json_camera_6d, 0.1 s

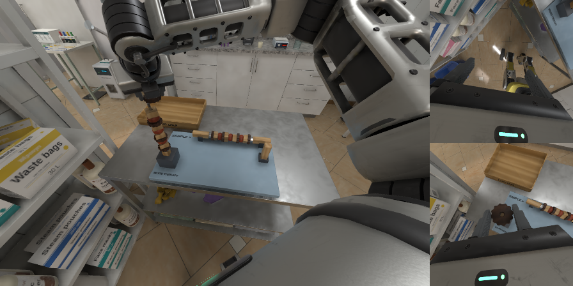R -179 -139 403, -30 9 95, 89 -33 31, 46. L -358 61 113, 0 69 73, 90 -32 30, 110. Head -26 47. Camera 545, 0 -69 -73
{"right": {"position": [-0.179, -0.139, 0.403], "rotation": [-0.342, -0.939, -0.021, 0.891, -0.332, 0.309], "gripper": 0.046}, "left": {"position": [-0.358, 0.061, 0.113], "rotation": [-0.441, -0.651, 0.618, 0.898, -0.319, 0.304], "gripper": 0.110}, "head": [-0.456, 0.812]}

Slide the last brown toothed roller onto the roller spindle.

{"right": {"position": [-0.198, -0.138, 0.405], "rotation": [-0.363, -0.931, -0.041, 0.873, -0.355, 0.333], "gripper": 0.035}, "left": {"position": [-0.357, 0.061, 0.112], "rotation": [-0.440, -0.652, 0.617, 0.898, -0.319, 0.303], "gripper": 0.110}, "head": [-0.455, 0.812]}
